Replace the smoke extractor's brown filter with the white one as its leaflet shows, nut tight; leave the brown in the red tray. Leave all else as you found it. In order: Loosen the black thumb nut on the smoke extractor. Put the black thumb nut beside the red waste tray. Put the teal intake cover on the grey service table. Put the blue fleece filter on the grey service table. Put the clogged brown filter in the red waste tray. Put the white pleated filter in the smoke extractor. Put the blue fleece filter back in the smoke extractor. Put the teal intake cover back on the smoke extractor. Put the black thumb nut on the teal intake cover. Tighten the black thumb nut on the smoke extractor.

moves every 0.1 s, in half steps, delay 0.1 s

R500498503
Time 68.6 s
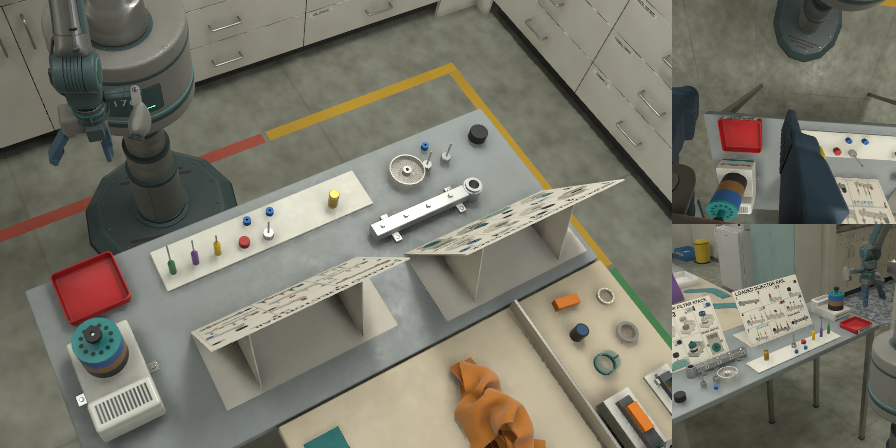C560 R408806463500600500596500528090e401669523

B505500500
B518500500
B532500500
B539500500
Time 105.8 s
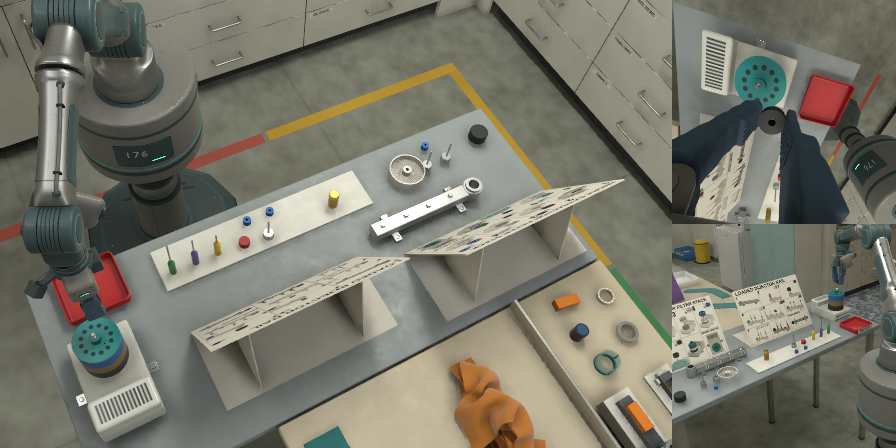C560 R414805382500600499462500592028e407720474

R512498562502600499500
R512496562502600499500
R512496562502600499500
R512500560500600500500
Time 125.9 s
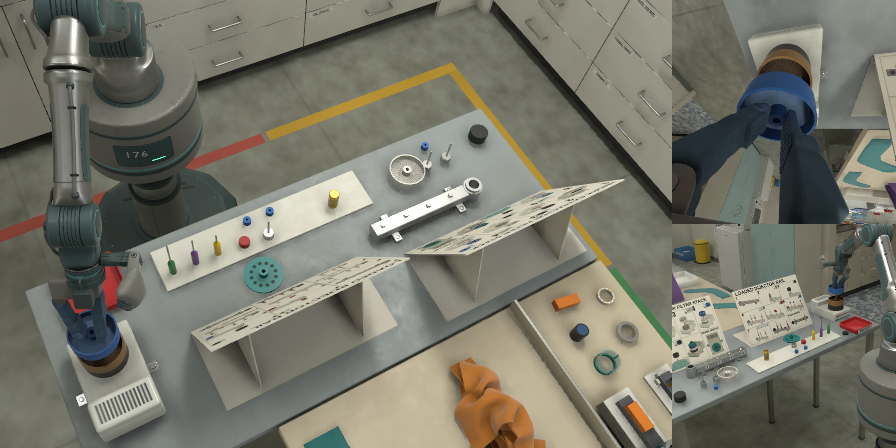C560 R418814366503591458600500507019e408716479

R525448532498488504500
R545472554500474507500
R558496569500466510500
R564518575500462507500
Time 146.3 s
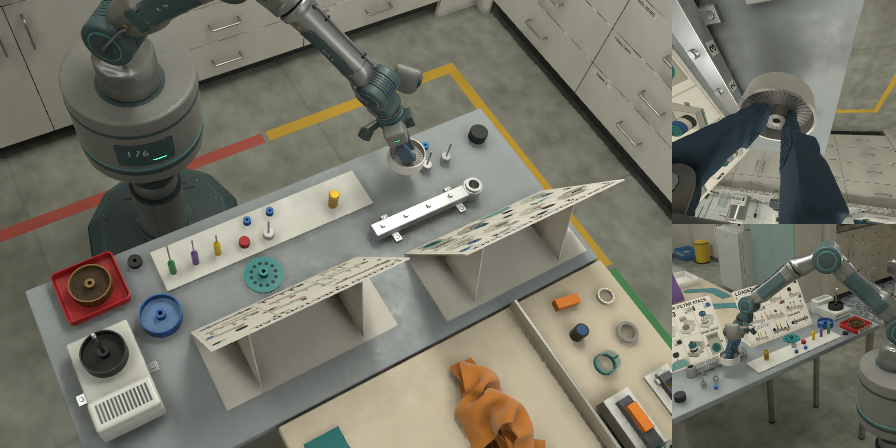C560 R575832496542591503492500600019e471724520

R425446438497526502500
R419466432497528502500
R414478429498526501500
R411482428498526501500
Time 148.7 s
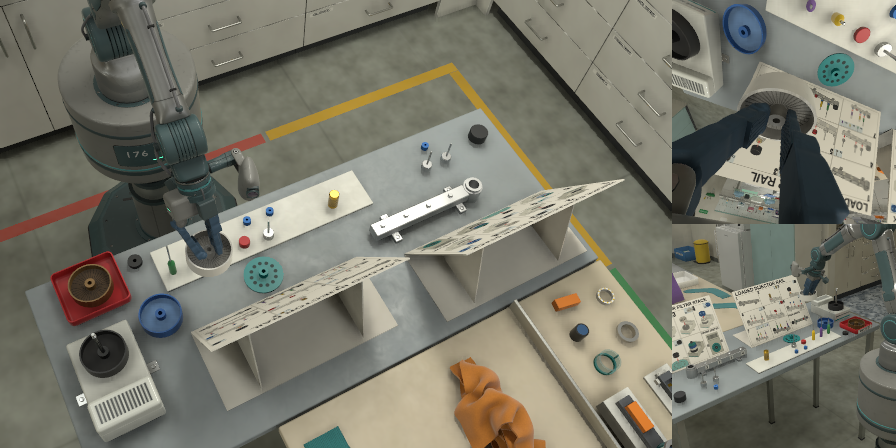C560 R467805406519591462585504552019e419701506

R412484430500526500500
R412484430500524500500
R412484430499524498500
R410484431499524498500
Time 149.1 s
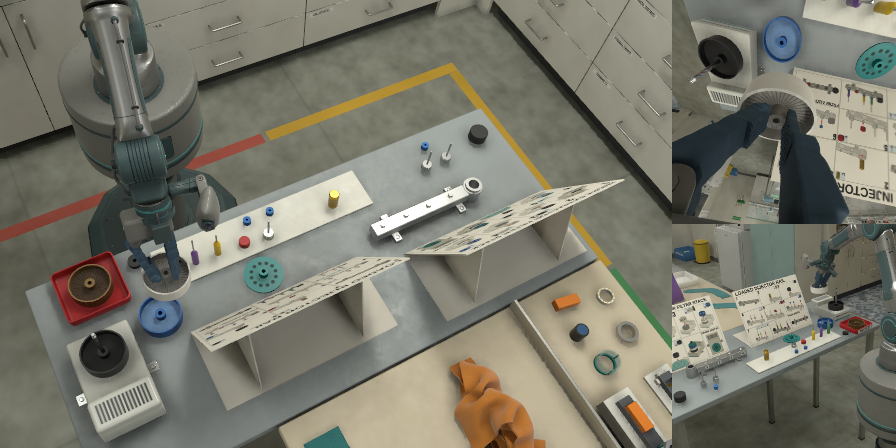C560 R449802391514591460593502536019e415704499

R412482430500526500500
R413484431500526500500
R415490435499524498500
R428510446497520500500
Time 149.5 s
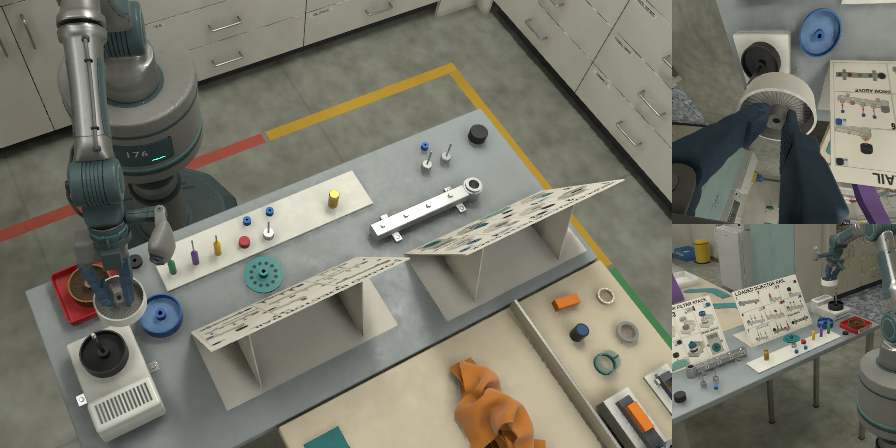C560 R430799375507591459598500518019e411708490

R447530459498514501500
R472546478498508501500
R491550494
R500532503
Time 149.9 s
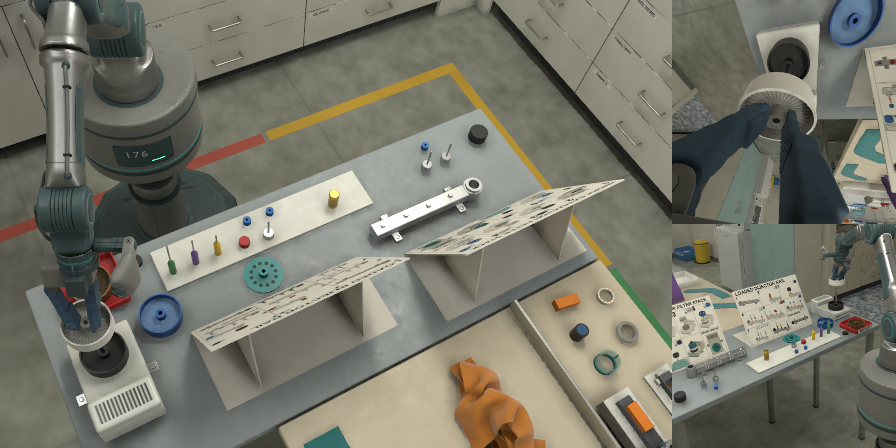C560 R418805366503591458600500507019e408714482

hold
R502496503
hold
hold
hold
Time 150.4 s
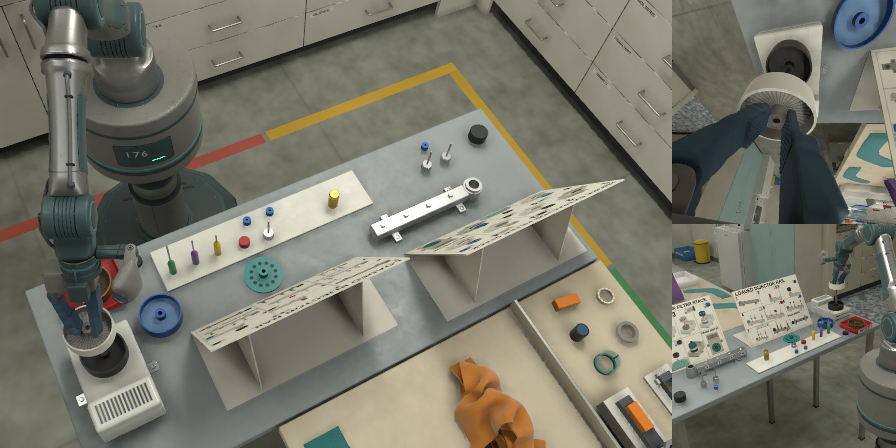C560 R418809366503591458600500507019e408714481

R502496503
R505496504
hold
hold
hold
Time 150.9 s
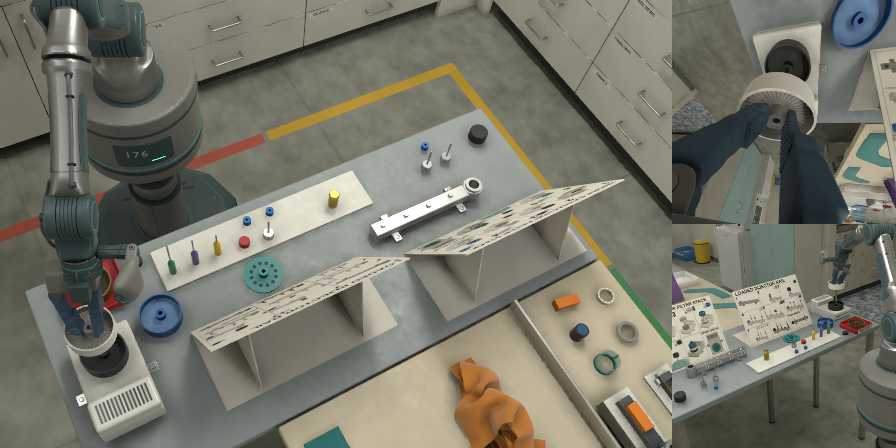C560 R418809366503591458600500507019e408714481

R500500503
R500502503
R500506503
R500508503
R501512502
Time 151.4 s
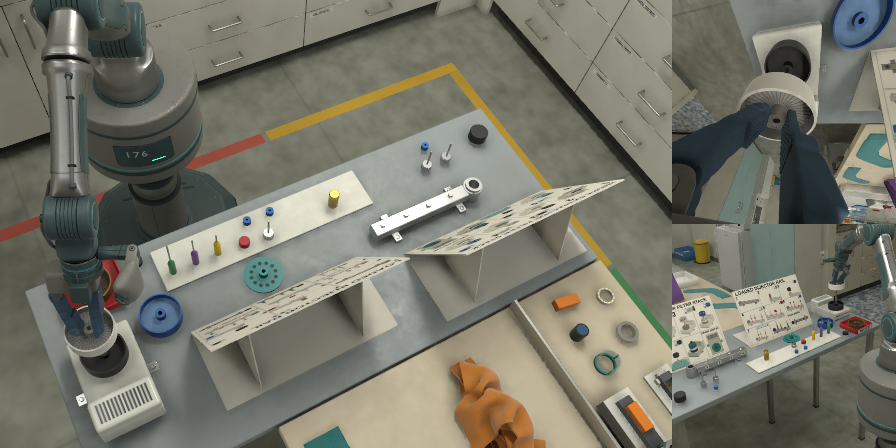C560 R418810366503591458600500507019e408715481

R502512503
hold
hold
R500498503
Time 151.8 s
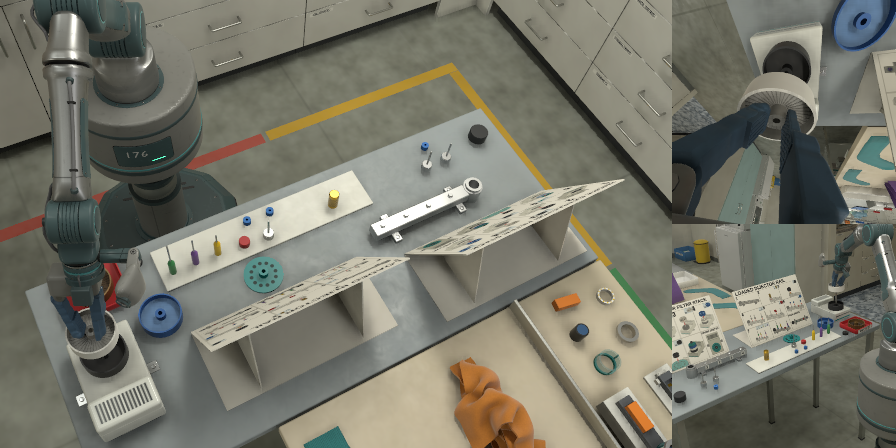C560 R418813366503591458600500507019e408715480

R500498503
hold
hold
R500520503
R501544502
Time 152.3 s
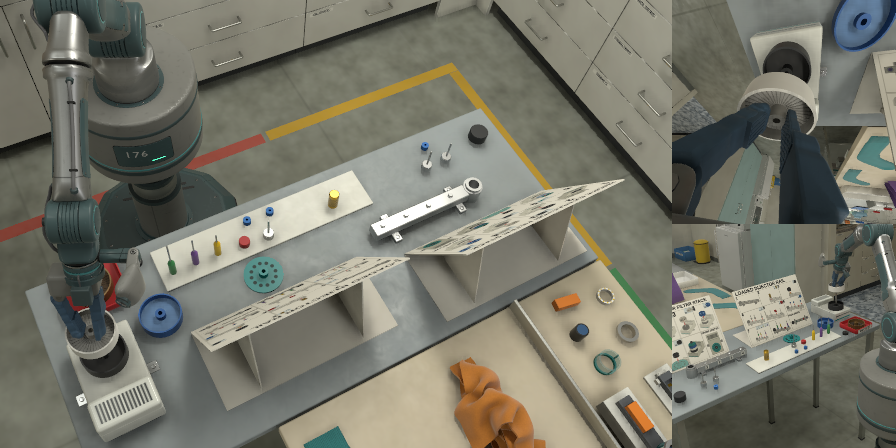C560 R418813366503591458600500507019e408715480

R501558502
R501554502
R501556504
R501554504
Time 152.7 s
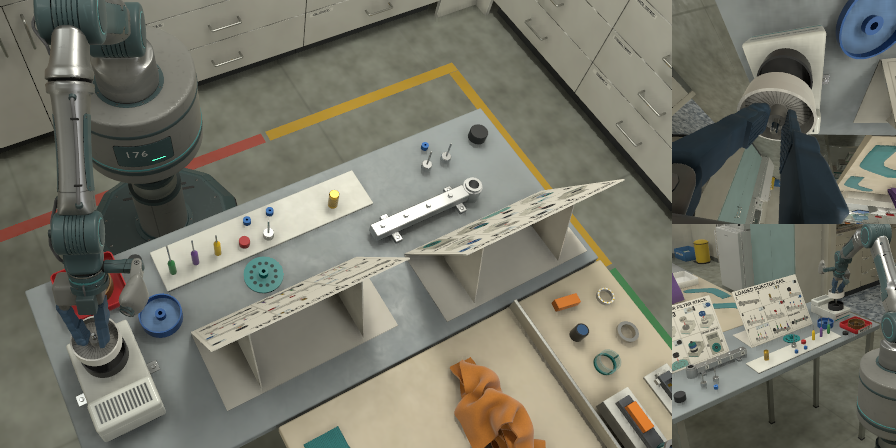C560 R418824366503591458600500507019e408719476

R500542503
R500526503
R501512504
hold
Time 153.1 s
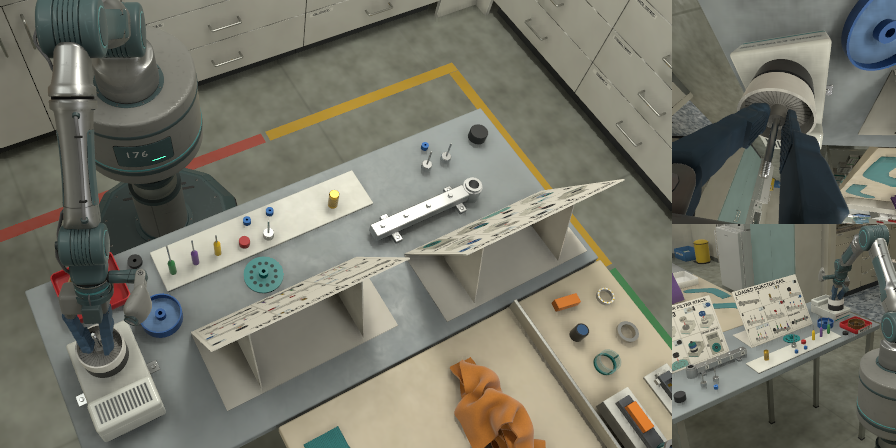C560 R418834366503591458600500507019e409722472

hold
R501500502
R501500502501500502515
hold
hold
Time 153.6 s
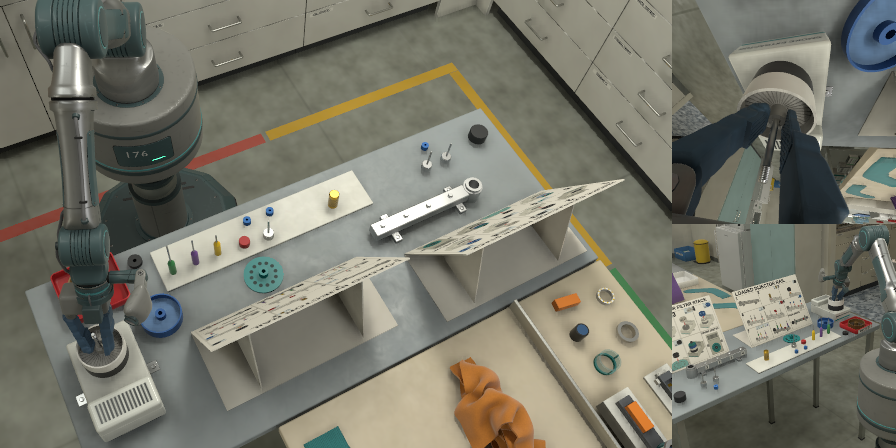C560 R418834366503591458600500507019e409723472

hold
hold
R502494503
R505492504
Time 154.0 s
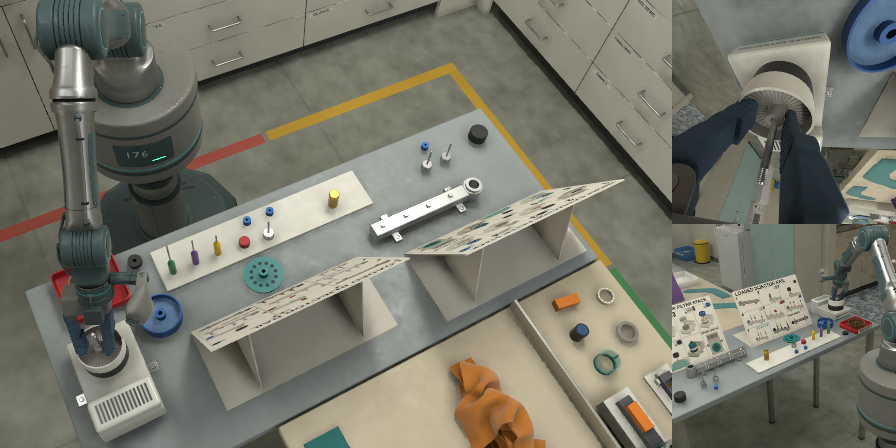C560 R418835366503591458600500507034e409723472

hold
hold
hold
R501468502
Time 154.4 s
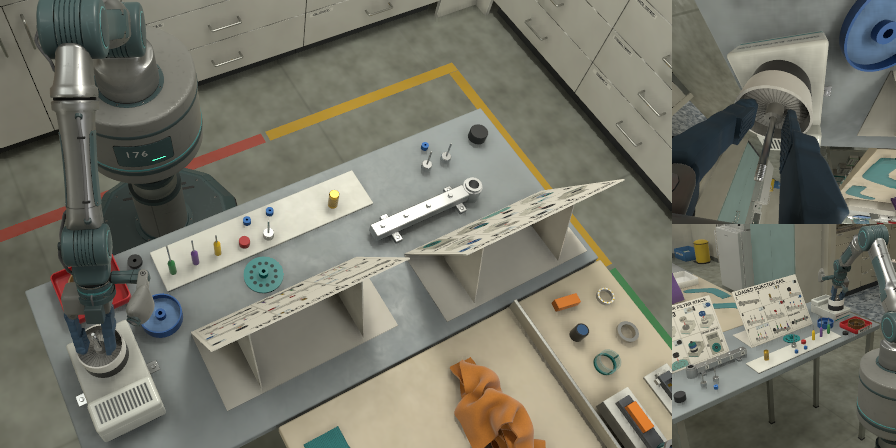C560 R419834366503591458600500507034e409722472

R501436502
R502410503
R501402504
R506402513500498500500
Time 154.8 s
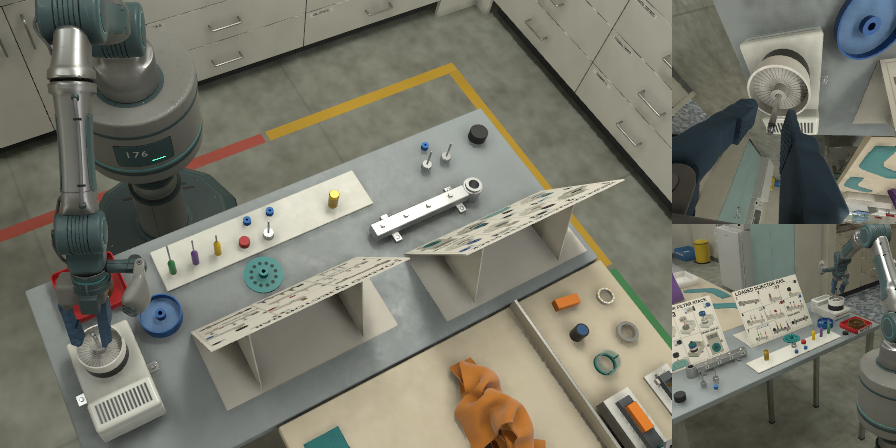C560 R419820366503591458600500507034e409718476

R512414528501494502500
R523456554501484504500
R533502579500474507500
R542532588501468509500
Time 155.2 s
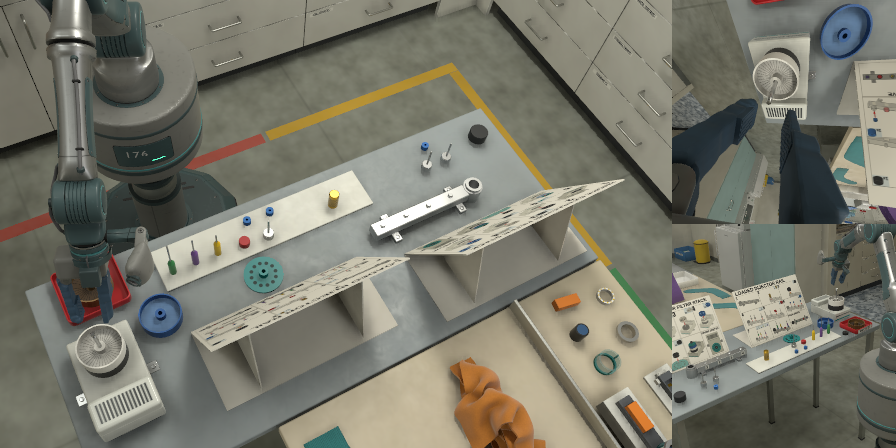C560 R422808374504591458599502515034e409711486

R548538586503466508500
R554544577506466501500
R558548569507464495500
R551564552507466493500
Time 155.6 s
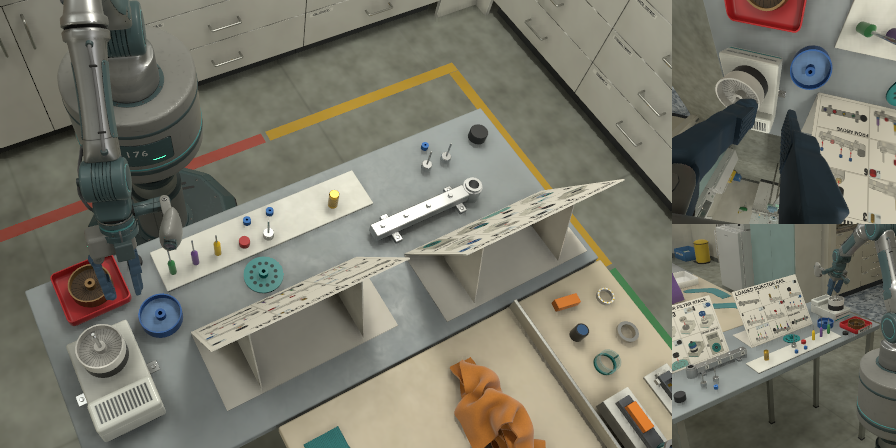C560 R433817392511592462592505540034e411706494

R542580536506470491500
R528594519504482495500
R515594511
R506580508
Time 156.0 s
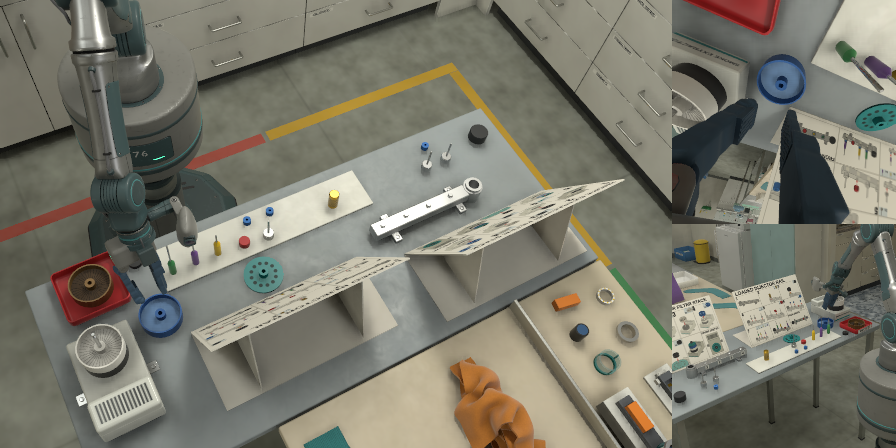C560 R441835398521592467583501555034e413709489

R501558504
R500530503
hold
hold
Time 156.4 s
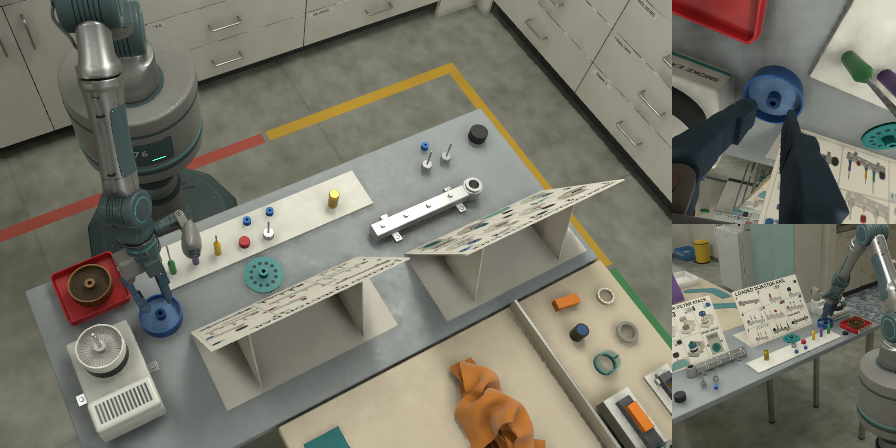C560 R442846398521592468583500555034e415715481

hold
R498498501
hold
hold
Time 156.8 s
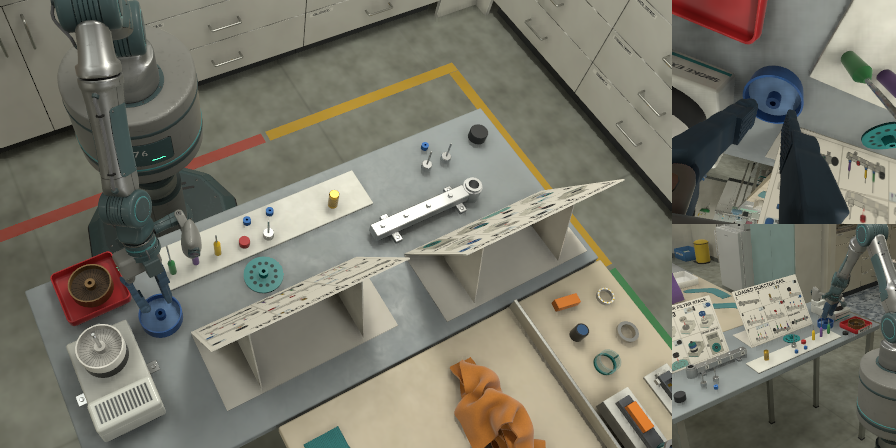C560 R442845398521592468583500555034e415715481

hold
R503512490
R505526479
R503538481
R500538493
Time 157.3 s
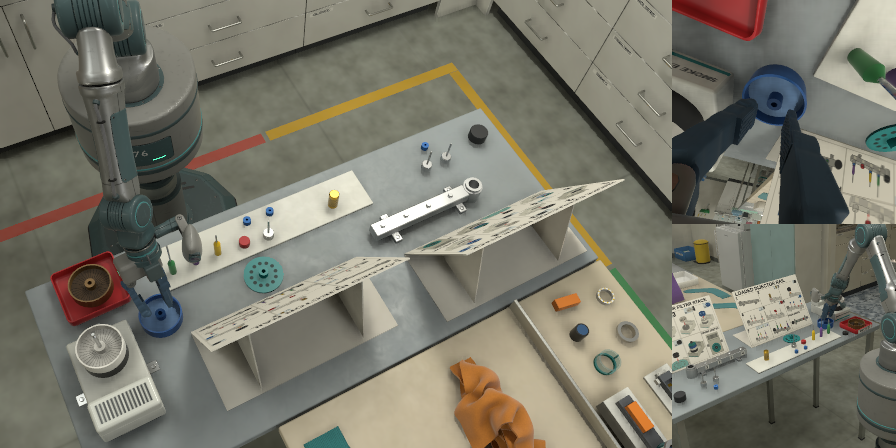C560 R442848396521592468583500555034e416718478

R496530498
R494520499
hold
R498500501
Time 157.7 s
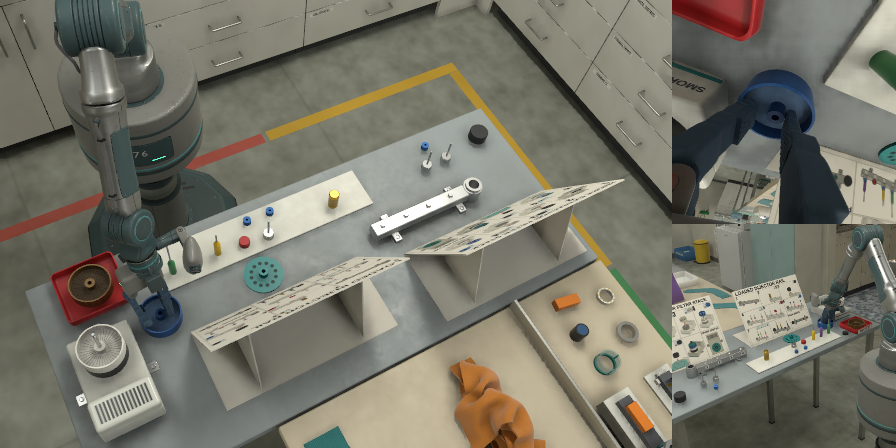C560 R442856394521592468583500555034e416722474

hold
R500498503500500500466
hold
hold
hold
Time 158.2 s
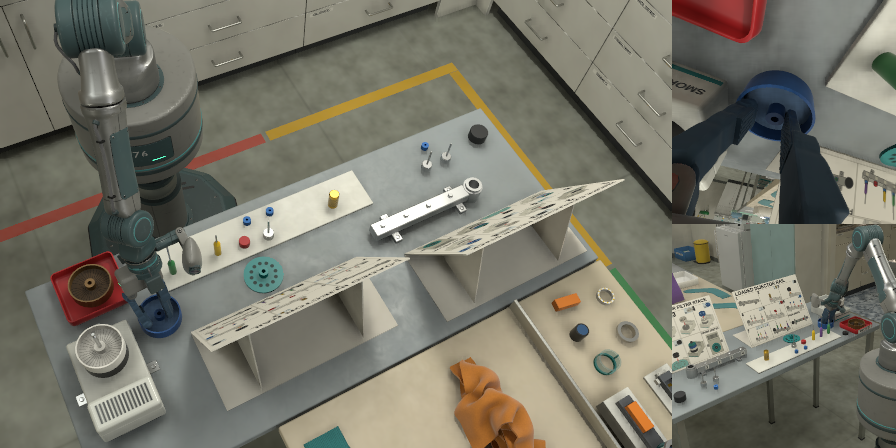C560 R442856394521592468583500555033e416722473

hold
hold
hold
hold
R500468503
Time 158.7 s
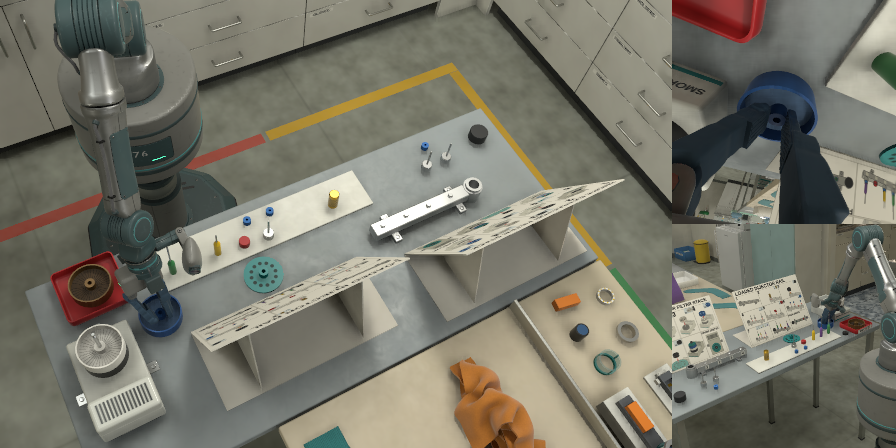C560 R442856394522592468583500555019e416722473

R501436502
R500410503
R497402502
R491396501
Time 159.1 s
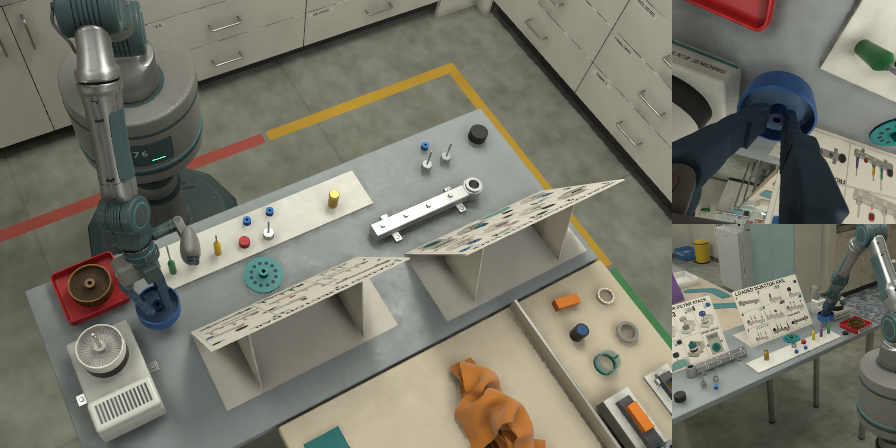C560 R442842394521592467583500555019e415716480

R486398500500504500500
R470402499498516504500
R455410495497528507500
R445420477497534507500
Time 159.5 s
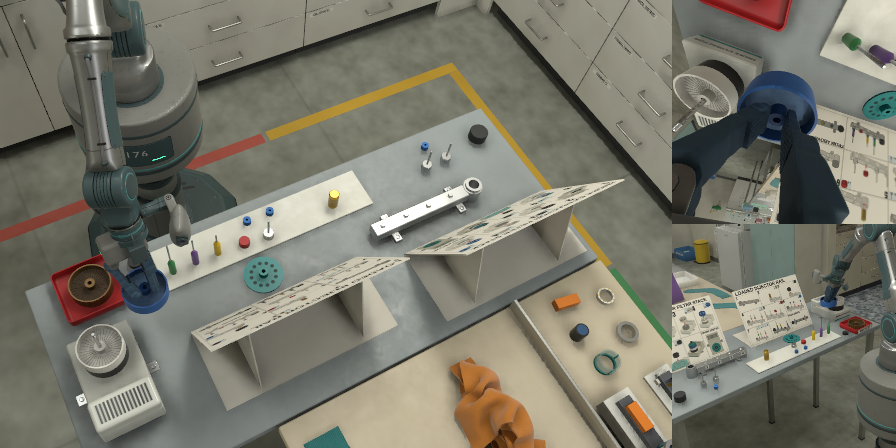C560 R437821394517592465587502548019e412707492

R440430456497536507500
R445438436500534503500
R456446426500530497500
R461450420499528496500
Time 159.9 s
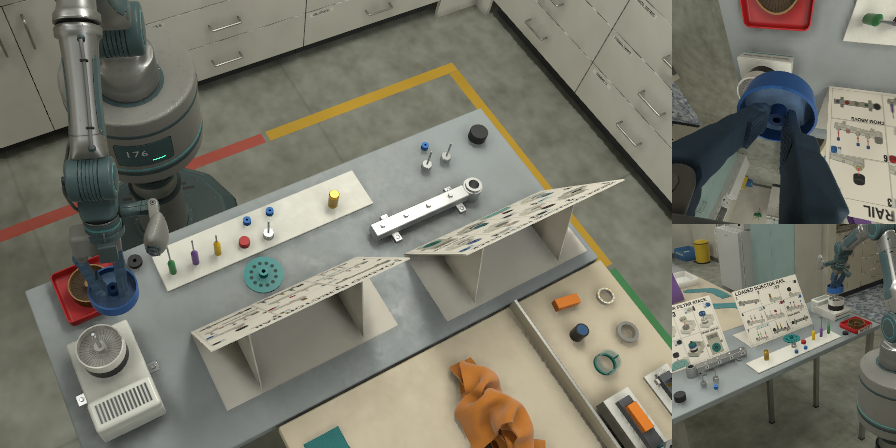C560 R425806384506592462597504525019e410706494

R465460419498524494500
R476488434498518494500
R484522453498512497500
R494542477497508500500
